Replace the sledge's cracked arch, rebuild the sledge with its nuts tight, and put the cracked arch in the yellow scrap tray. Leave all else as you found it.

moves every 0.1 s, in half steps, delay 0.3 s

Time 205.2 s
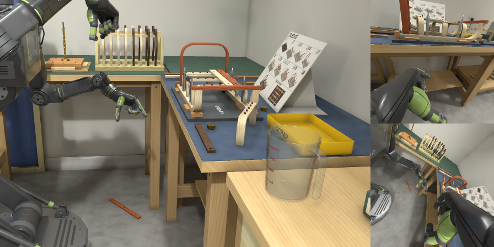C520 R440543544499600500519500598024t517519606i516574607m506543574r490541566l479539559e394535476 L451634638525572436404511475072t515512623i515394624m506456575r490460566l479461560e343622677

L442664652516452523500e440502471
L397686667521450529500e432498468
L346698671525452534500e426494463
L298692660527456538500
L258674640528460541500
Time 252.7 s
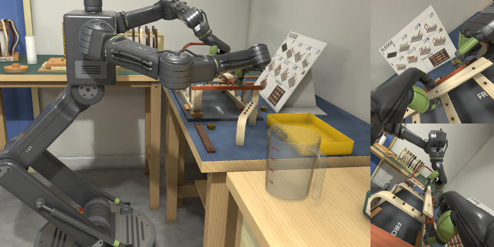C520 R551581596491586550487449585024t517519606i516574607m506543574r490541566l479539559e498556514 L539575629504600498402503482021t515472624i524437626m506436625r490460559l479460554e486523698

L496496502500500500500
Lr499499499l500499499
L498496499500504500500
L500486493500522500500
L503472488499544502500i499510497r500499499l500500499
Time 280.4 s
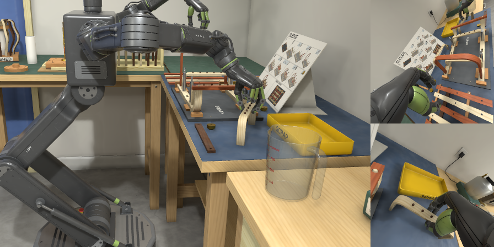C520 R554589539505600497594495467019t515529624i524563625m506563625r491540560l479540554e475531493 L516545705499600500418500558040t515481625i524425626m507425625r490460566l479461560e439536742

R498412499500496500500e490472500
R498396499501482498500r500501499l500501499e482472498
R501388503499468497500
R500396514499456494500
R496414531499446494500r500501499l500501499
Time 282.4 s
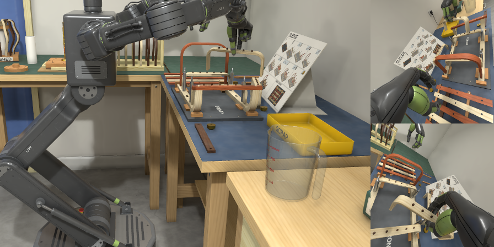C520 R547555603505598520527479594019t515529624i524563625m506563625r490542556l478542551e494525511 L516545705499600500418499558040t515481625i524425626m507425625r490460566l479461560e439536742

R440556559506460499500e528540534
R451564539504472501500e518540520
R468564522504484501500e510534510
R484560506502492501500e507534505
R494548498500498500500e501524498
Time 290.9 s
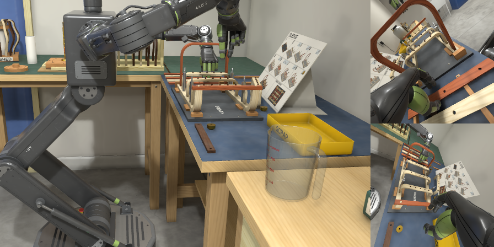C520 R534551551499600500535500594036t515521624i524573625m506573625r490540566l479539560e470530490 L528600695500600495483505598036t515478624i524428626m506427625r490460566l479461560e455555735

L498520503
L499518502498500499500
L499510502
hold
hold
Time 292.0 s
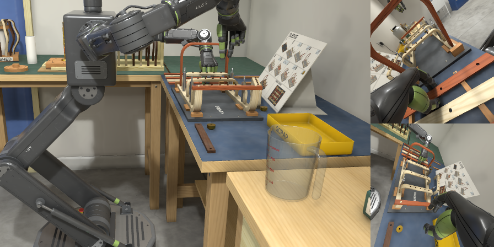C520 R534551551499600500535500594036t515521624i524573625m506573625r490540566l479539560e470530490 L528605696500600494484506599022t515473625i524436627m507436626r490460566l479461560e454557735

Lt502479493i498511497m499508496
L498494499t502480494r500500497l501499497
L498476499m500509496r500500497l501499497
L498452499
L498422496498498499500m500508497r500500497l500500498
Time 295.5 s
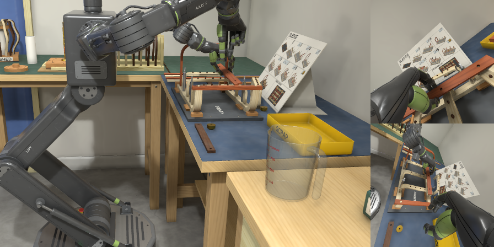C520 R534551551499600500535500594036t515521624i524573625m506573625r490540566l479539560e470530490 L545578632538592507409539484021t515472624i523436626m506436625r490457556l478458551e487537701

L498506503494502498500
L496510502
L497510501
L497508501
L499504502
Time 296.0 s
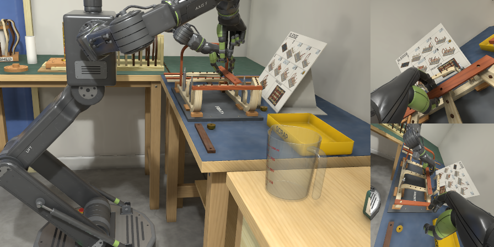C520 R534551551499600500535500594036t515521624i524573625m506573625r490540566l479539560e470530490 L545580633539592502409539484021t515472624i523436626m506436625r490457556l478458551e486539703

L500500500
L502500501
L501500503
L499498504
L501498503
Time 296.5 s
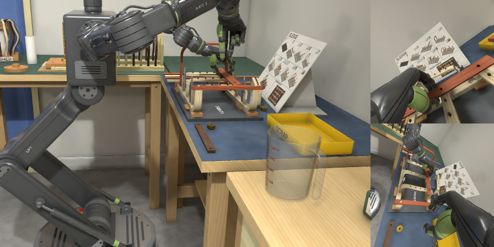C520 R534551551499600500535500594036t515521624i524573625m506573625r490540566l479539560e470530490 L545582632539592501409539484021t515472624i523436626m506436625r490457556l478458551e487540703

hold
hold
L499498502
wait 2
Lt501490498i499506499m500504499
L499498502500498500500t500501500i500501500m500501500
L499498502500500500500t500502500i500498500m500498500
L499494502t500504500i500496500m500496500
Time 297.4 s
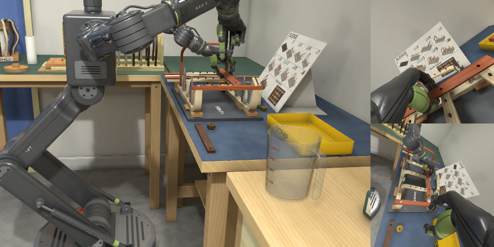C520 R534551551499600500535500594036t515521624i524573625m506573625r490540566l479539560e470530490 L546582633539592501409539484021t515472624i523436626m506436625r490457556l478458551e487540703

L498472503t500506500i500490500m500492500r500501502l500501501
L495446507500502500500i500493499m500494500r500502506l501503503e493466507
L490424522499510502500t500502500r500501505l501502505e477454530
L485412543499520504500e456458560
L480414564500528507500r500500502e437462578
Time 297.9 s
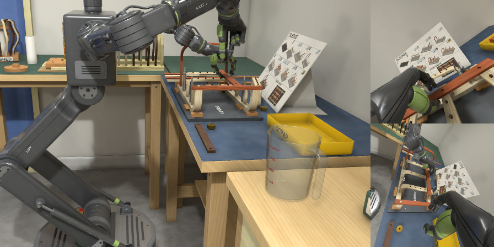C520 R535551551499600500535500594036t515521624i524573625m506573625r490540566l479539560e470530490 L546578633539592502409539484034t515478625i523429626m506430625r490458557l478459551e486537704

L477420576502532508500r500500502l500500502
L473426581502536508500r500500502
L473434586502538508500r500500502l500500502
L475448590502540508500r500500502
L473462596503542509500r500500502l501500502
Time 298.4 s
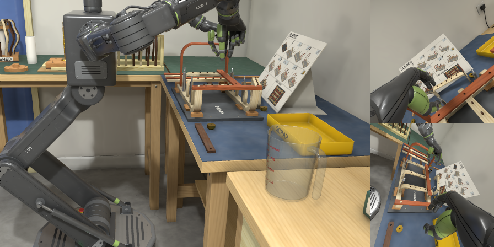C520 R534551551499600500535500594036t515521624i524573625m506573625r490540566l479539560e470530490 L541556647533594494406533506037t515479625i523427625m506428625r490459563l478461557e468528724

L471486599504542508500
L472510597504544508500r500501501
L475534592507544507500
L479554580507544507500e466528518
L484572566507544507500
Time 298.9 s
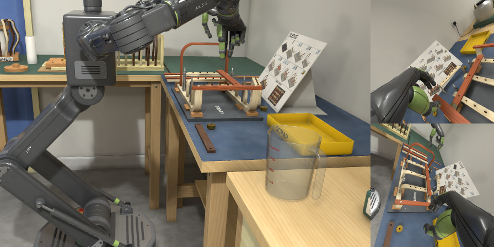C520 R534551551499600500535500594036t515521624i524573625m506573625r490540566l479539560e470530490 L534547672521597486413525542037t515479625i523427625m506428625r490459566l479461559e449534738

L488584557508544506500
L488592550509544504500
L488590545509544504500
L489590544509544504500
L491592542511542502500
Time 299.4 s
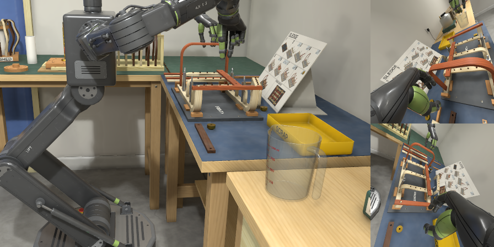C520 R534551551499600500535500594036t515521624i524573625m506573625r490540566l479539560e470530490 L530563690510598486433517572037t515479625i523427625m506428625r490460566l479461559e443541741

L492590540509542501500e525524488
L490586539509540501500e528518488
L493568532507532500500
L494548523507522500500
L495522511503512499500
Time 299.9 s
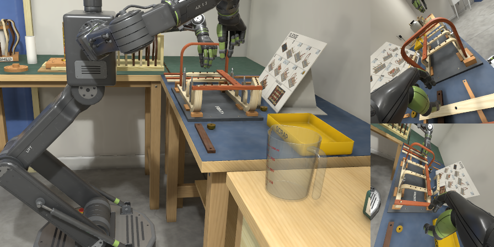C520 R534550552499600500535500594036t515521624i524573625m506573625r490540566l479539560e470529490 L527589703502600491466509594037t515479625i523427625m506428625r490460566l479461559e448550740

hold
L500498500
hold
hold
L500514500503502499500
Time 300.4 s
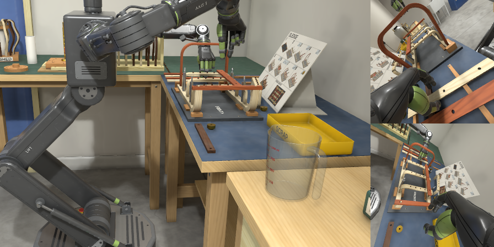C520 R534550552499600500535500594036t515521624i524573625m506573625r490540566l479539560e470530490 L526600708500600494484506599037t515479625i523427625m506428625r490460566l479461559e452553738

L499530502
L499524502500502500500
hold
hold
hold
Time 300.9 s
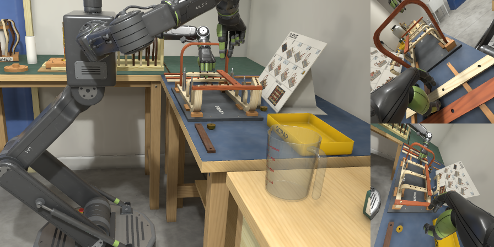C520 R534551551499600500535500594036t515521624i524573625m506573625r490540566l479539560e470530490 L526604708500600495485504599037t515479625i523427625m506428625r490460566l479461559e452554737

Lt500487500i500511500m500512500
hold
Lt500487500i500512500m500512500
Lt501496498i500499499m500501498
Lt502488495i499502498m500503496r500500498l500499498
Lt502481493i499505497m499507495r500500497l501500497
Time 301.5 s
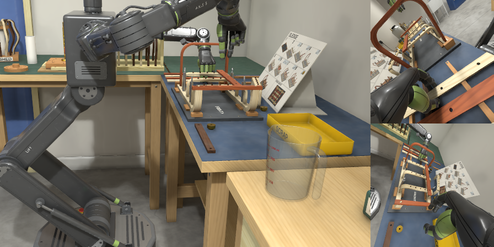C520 R534550551499600500535500594036t515521624i524573625m506573625r490540566l479539560e470530490 L526605708500600495485505599022t514473626i524435626m506435626r490460566l479461559e452554737

Li499508498r500500497l501500497
L498494499i499509498m499510497r500500497l501500498
L498478499r500500497l500500498
L497454498m500509497r500500497l500500498
L498426492498496499500r500500497l500500498
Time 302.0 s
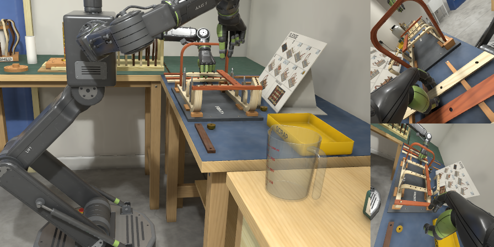C520 R534551552499600500535500594036t515521624i524573625m506573625r490540566l479539560e470530490 L526605708500600495485505599021t515470624i524434625m506435625r490460563l479461556e452554737

L500404483497494501500
L502392470496488499500t501483495r500499497l500499498e501460503
L501390457494484498500
L501390452491482499500
L502392448491482499500r500499499l500499499
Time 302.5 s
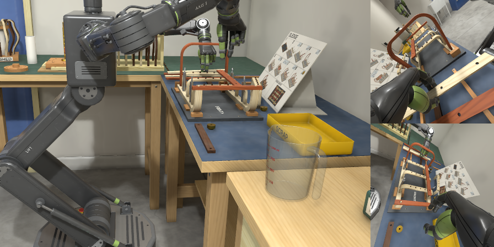C520 R534550552499600500535500594036t515521624i524573625m506573625r490540566l479539560e470530490 L526587706501600494482506598021t515471624i524434625m506435625r490460559l479461553e452547738

L503396446492480497500
L505400440491478496500e506462495
L509416431491474496500r500498499l500499499
L514434420491468496500
L517458408491464496500
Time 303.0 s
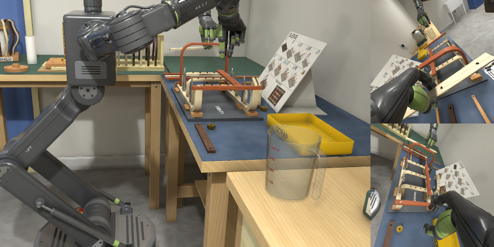C520 R534551551499600500535500594036t515521624i524573625m506573625r490540566l479539560e470530490 L528558692505599487464514592021t515471624i524434625m506435625r490459557l478459551e453538737

L520482400492462494500
L522498397493460493500e517476485
L521506395493458493500
L520510397493458493500
L519514402495458494500
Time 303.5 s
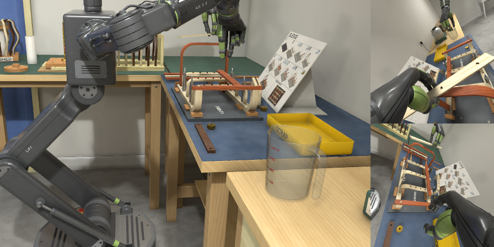C520 R534551551499600500535500594036t515521624i524573625m506573625r490540566l479539560e470529490 L533546667514598483438522576021t515471624i524434625m506435625r490457556l478458550e457532734

L516520402495456494500
L513526407496452492500
L506540421497446491500
L499550441497440491500
L492562465497438491500e558496419
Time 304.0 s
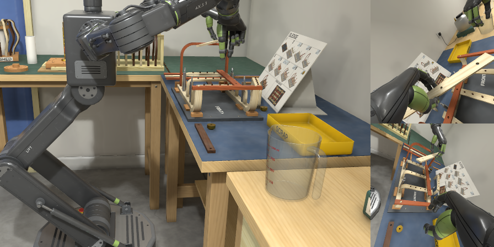C520 R534551551499600500535500594036t515521624i524573625m506573625r490540566l479539560e470530490 L539550640526596487415529544021t515471624i524434625m506435625r490457556l478458550e470523721

L486570488498440489500
L485572507498452492500
L488568518499468494500t500483495
L491556516501484498500
L494538508500494500500e508516491
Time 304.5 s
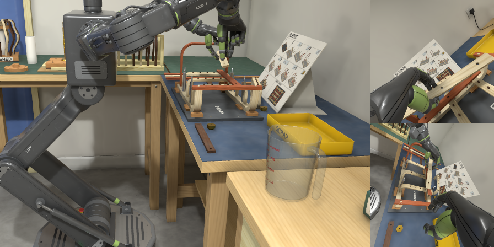C520 R534551551499600500535500594036t515521624i524573625m506573625r490540566l479539560e470530490 L539567629538592502408538495021t515471624i524435625m506435625r490457556l478458550e484524701

L498520503
hold
L497498501
hold
hold
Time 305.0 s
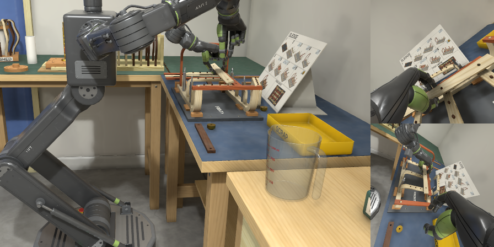C520 R534550551499600500535500594036t515521624i524573625m506573625r490540566l479539560e470529490 L538578631539592506410540484021t514471624i524435625m506435625r490457556l478458550e487529699

hold
L498498503
hold
L498498503
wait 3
L498500503497500501500
L497504505493500503500
L497506505
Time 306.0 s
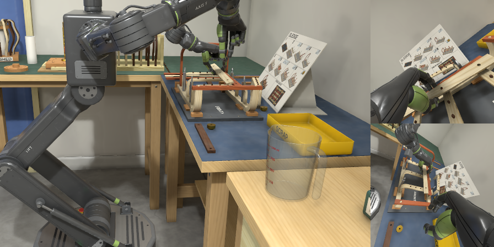C520 R534551551499600500535500594036t515521624i524573625m506573625r490540566l479539560e470529490 L538578631539592506409539484021t514471624i524435625m506435625r490457556l478458550e487529700

L498506503496500502500
L499508502497500501500
L499510502
L496508502t502483495
L497504501
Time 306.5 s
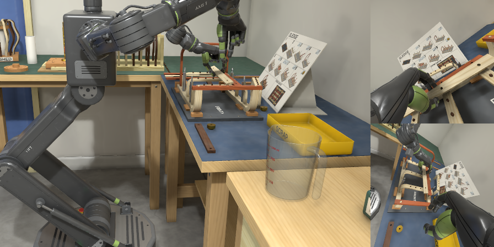C520 R534551551499600500535500594036t515521624i524573625m506573625r490540566l479539560e470529490 L537580632537593503409537483021t514471624i524435625m506435625r490457556l478458550e486530701

hold
L502500501
hold
L501500506
hold
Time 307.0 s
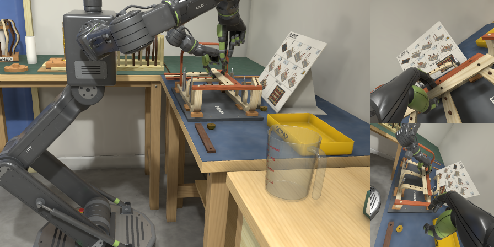C520 R534551551499600500535500594036t515521624i524573625m506573625r490540566l479539560e470529490 L538582632537593503409537483021t514471624i524435625m506435625r490457556l478458550e486532701

L501498503
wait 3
Lt501491498i499504499m500504499
Lt500499500i500499500m500501500
Lt500502500i500498500m500498500
L499494502t500504500i500496500m500495500
L499472502t500506500i500494500m500493500r500501502l500501501
L497444508500504500500t501505500m500494500r500503503l501503503e486464510
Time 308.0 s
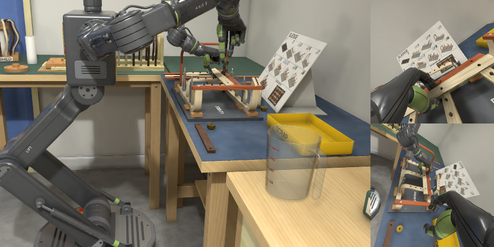C520 R534551551499600500535500594036t515521624i524573625m506573625r490540566l479539560e470529490 L538582632537593503409537483022t514472624i524435625m506435625r490457556l478458550e486532702

L494422527499512502500m500497500r500501505l500501504
L489408548499520504500t501501500r500501504l501502504
L486408570500526507500l501501505
L487416583500532507500r500500502
L487426590502536508500r500500502l500499503e404494590
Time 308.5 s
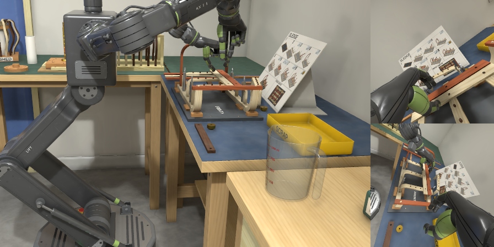C520 R535551551499600500535500594036t515521624i524573625m506573625r490540566l479539560e470530490 L538572634537593501408537486036t515479624i524428625m506427625r490459559l478460553e483526706

L484434594502540508500r500500502l500500502e404502577
L484448598502542508500r500500502
L483470602504542508500r500500502
L482498607504542508500
L483524602504544508500r500501501
